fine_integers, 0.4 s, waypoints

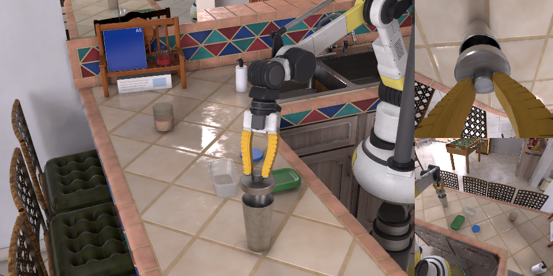R 275 666 242, -5 34 -94, -99 -13 0, 26. Camera -186 1740 1001, 43 -76 -48, -88 -46 -5
27454,66608,24216,-21681,19094,3831,2598

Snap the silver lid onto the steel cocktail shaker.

27476,66194,21666,-21718,19114,3713,487
